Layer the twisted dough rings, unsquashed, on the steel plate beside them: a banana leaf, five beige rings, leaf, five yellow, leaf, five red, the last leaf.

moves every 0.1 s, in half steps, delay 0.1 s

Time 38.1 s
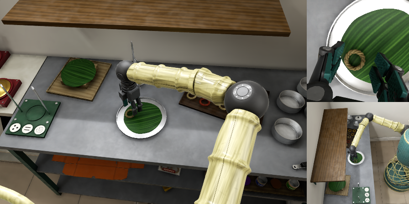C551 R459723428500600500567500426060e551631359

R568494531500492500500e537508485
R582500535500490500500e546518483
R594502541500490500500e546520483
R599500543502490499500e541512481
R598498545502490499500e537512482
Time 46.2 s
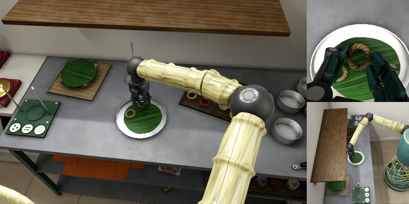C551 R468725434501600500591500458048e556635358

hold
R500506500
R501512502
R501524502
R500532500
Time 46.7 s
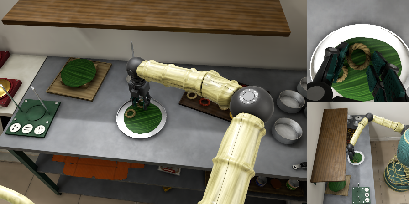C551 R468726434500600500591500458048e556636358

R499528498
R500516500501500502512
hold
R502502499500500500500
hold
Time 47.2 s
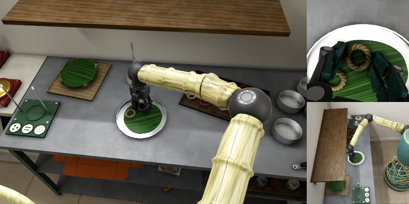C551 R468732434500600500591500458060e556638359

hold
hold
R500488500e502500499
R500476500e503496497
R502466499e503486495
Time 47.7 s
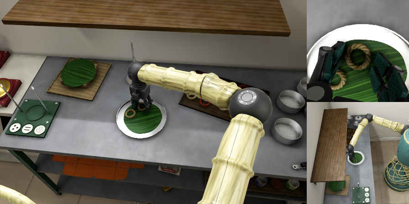C551 R469731434500600500591500458060e556638359

R506460500e506480492
R521464500500498500500e518486487
R541474499500494500500e531490481
R564488498500492500500e546498474
R581494500500490500500e554502471
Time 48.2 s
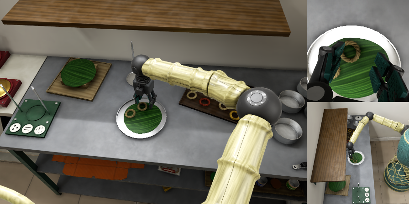C551 R475723434500600501592500460060e560634356

R597498500500488500500e561506464
R606500502500488500500e565506459
R611500501499488498500e565508456
R612498500499486498500e562508456
R611500498500486500500e559510455
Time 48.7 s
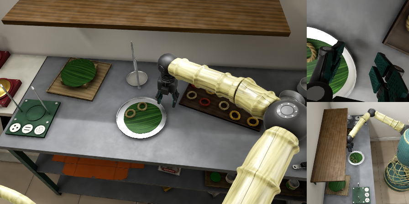C551 R503722434500600500596500471060e576636345

R612500500500486500500e556512455
R612500500499486498500e551512458
R611500501499488498508e548512457
R611500501502488499500e546512456
R612500500502486499500e542512460
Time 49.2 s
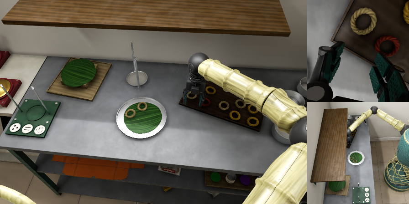C551 R533722434499600500599501483066e591639333

R609500500499486498500e536510462
R605502501499488498500e531512466
R592502501502490499500e528512468
R578502500502490499500e522512476
R558500501
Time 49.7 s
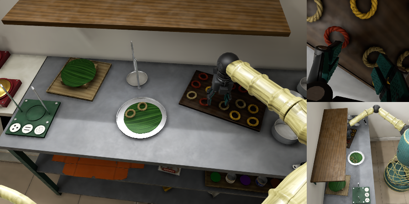C551 R561723434499600500600501495068e601642323

R540500501499496498500
R520498499
hold
hold
hold
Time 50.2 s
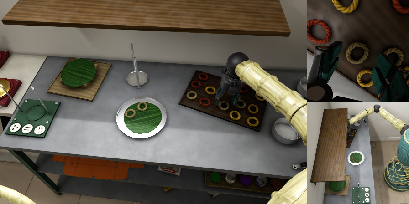C551 R569723434500600500600500498068e603643321

R497502500
R499506498502498499500
R499516498
R499526498500500500500
R497530500
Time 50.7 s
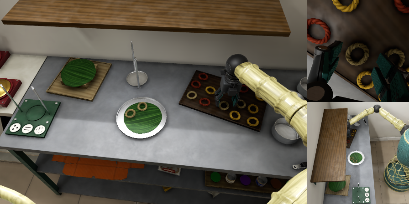C551 R568726434500600500600500499068e603644321

R498530501
R500520500
R499510498
R499502498
hold
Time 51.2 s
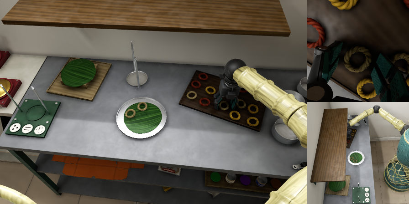C551 R568732434500600500600500499068e603646322

R498498501500500500478
hold
hold
hold
hold
hold
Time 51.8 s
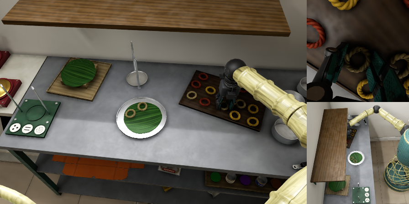C551 R568731434500600500600500499048e603646322

hold
hold
R499490498e505504493
R499480498
R497470497
R490462498
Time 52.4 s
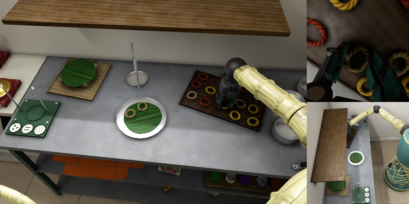C551 R568729434500600500600500498047e603646321

R475466495
R458476491
R440486485e495492504
R424494481e492496509
R407500476e488492513
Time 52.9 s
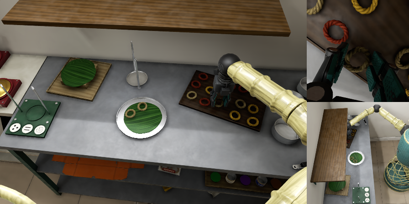C551 R558722431500600500600500498047e603642321

R394500477e480490522
R389498473e477488525
R389500473e475488526
R390500472e470486530
R392500474e467488533
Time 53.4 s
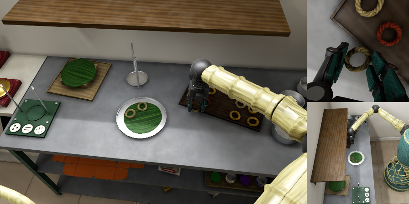C551 R529722424501600500600499498047e597639327

R390498472e463490537
R390498472e460488536
R390500475e457490539
R390500475e453488540
R392500474e448486541
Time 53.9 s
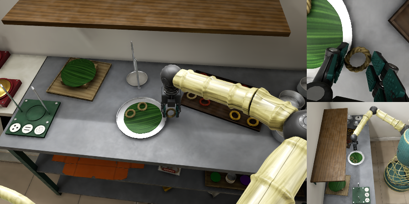C551 R500722417501600500600499498047e587635337

R390500472e445488541
R392500474e441490542
R396504475e440492540
R408510478e444496536
R424512481e453504531
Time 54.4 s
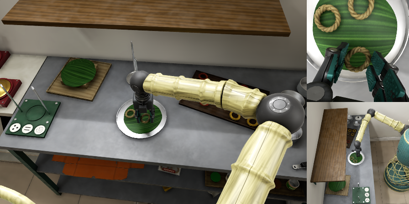C551 R471723410501600500600499498047e571632348

R443510485
R460506489
R478502495
R493500498
hold
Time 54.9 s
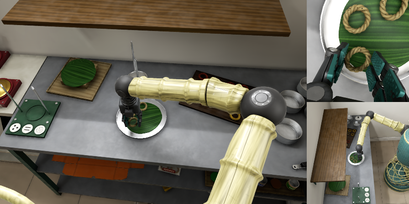C551 R460725408501600500600499499047e562632354

hold
R500504500
R500512503
R500524503
R500532500e500520506
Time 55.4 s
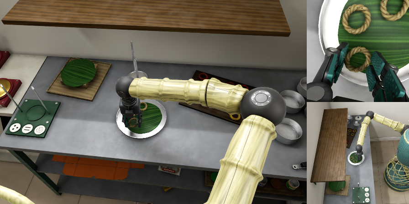C551 R460727408500600500600500499047e562632354

R500528500
R500516500500500500512
R500506500
hold
hold
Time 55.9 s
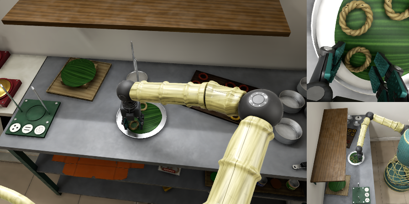C551 R460732408500600500600500499059e561636355

hold
hold
R499490498
R499478498
R502466499
R507462502e512486490
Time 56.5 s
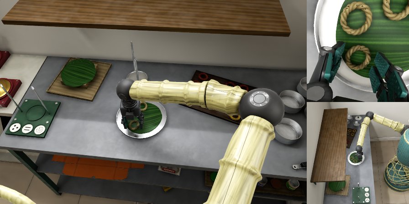C551 R460729408500600500600500499059e561634355

R521464506500496500500e520490486
R539474509500492500500e530492480
R557484512500488500500e542502475
R573494515500486500500e551508470
R589500519500484500500e557512465
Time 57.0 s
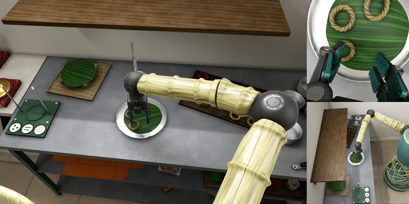C551 R470722410500600500600500505059e568632350

R600500523500482500500e560512460
R604500525500480500500e559514458
R606500523500480500500e556514458
R606500523500480497500e553514458
R609500524500480497500e549514459
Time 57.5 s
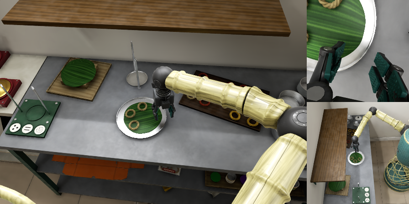C551 R497722416499600500597501523059e584635339

R607500525502480499500e546512459
R606500523500482500500e543516461
R606498523500482500500e539512462
R606500523500480497500e534514466
R606498523500480497500e530514470
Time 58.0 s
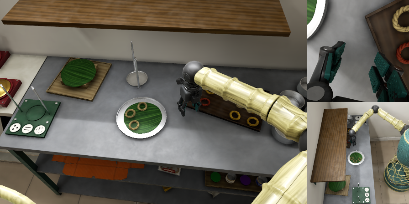C551 R527722423499600500592501540059e596639328

R606500523502480499500e527514472
R604500525502480499500e524510472
R606498523502480499508e520512478
R606498523500480500500e517512480
R606498523500480497500e512512487
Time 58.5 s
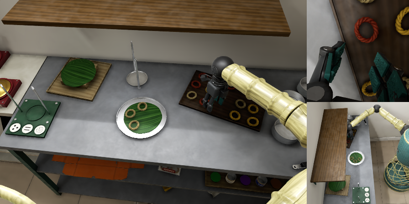C551 R556722429499600500582501557059e603643321

R604502525500482497500e509512489
R599502524502482499500e508512494
R586502519502484499500e506512495
R573500515502486499500e505510496
R554500512500490497500
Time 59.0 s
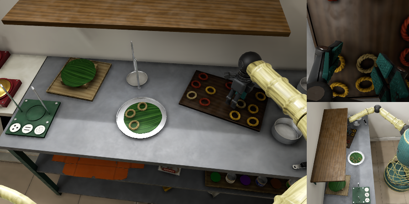C551 R582723435499600500571501570067e606647318

R537500510500494497500
R518500506502496499500
hold
hold
hold
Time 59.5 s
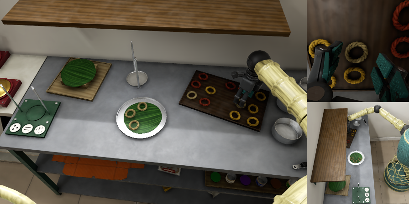C551 R589723436500600500568500573067e606648318

R496502498
R495506497499500498500
R496516498
R496526501
R498530501
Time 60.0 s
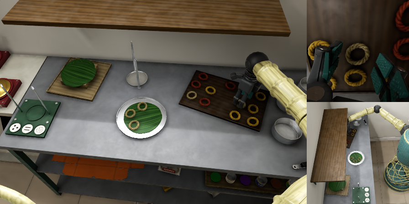C551 R589726436500600500568500573067e606648318

R500526500
R499518498
R497510500
hold
hold
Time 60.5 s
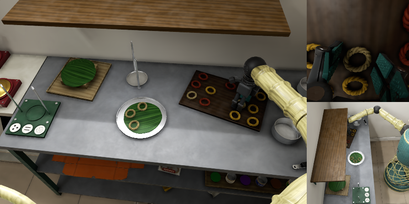C551 R588731436500600500568500573067e606650319

R499498498500500500480
Re503510497
hold
R500500500
hold
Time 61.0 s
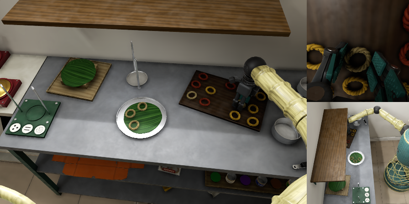C551 R588731436500600500568500573050e606651319

hold
R499500498500500500496
R499500498500500500509
R500500500500500500490
hold
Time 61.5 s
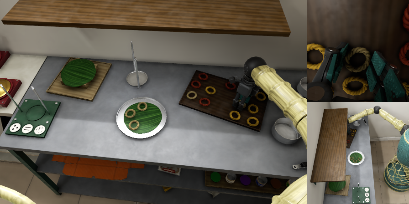C551 R589731436500600500568500573049e606651319

hold
hold
R497500500500500500504
hold
hold
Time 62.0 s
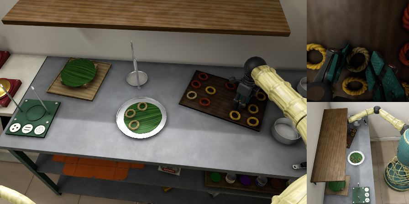C551 R588731436500600500568500573049e606651319

hold
R500498500500500500497
hold
hold
R499498498500500500496
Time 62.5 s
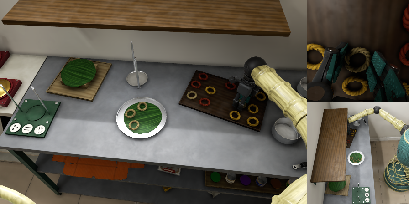C551 R589731436500600500568500573049e606651319

R499498498500500500509
R499498498500500500490
R498500501500500500510
hold
R499498498500500500497
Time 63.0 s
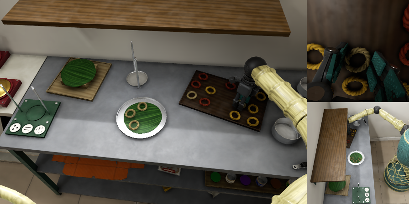C551 R589732436500600500568500573056e606651319

R499498498500500500490
hold
hold
hold
hold
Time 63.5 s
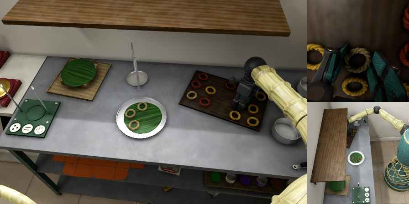C551 R588732436500600500568501573050e606651319

R500498500502500499496
hold
hold
hold
hold
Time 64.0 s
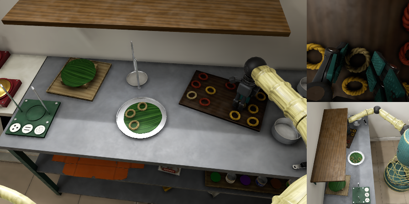C551 R589732436500600500568500573048e606651319

hold
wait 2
R497490500
R497480500
R496470498
R493464498
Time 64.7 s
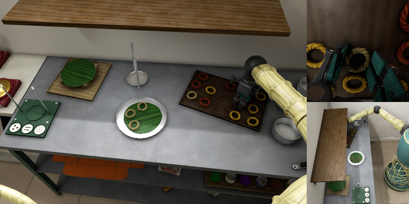C551 R588729436500600500568500573047e606650319

R479466497
R461474497
R442486494e495494507
R427492491e495498507
R410498489e489492515
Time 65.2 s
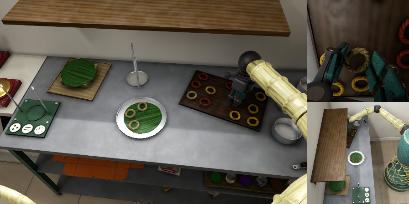C551 R579723435500600500568500573047e605646319

R399498488e484488519
R392498489498500501500e479490525
R390500488e478492526
R392500486e476490528
R390500488e473490530
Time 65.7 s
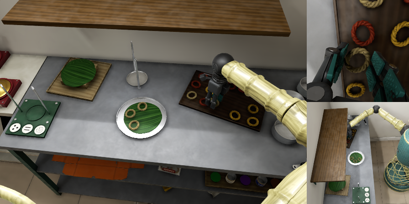C551 R551723432500600500568500573047e601644324

R390498488e470492533
R390500488e466492537
R393500488e464490535
R392498489e461492538
R390498488e458490538
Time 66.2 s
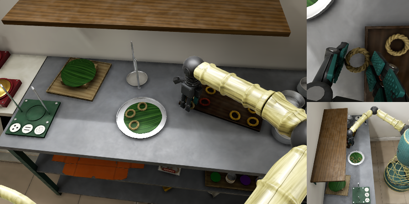C551 R522723429500600500568500573047e593641333

R392500486e452492543
R395502487e451494541
R399504488e451498541
R411510491e454498536
R425512492e460502531
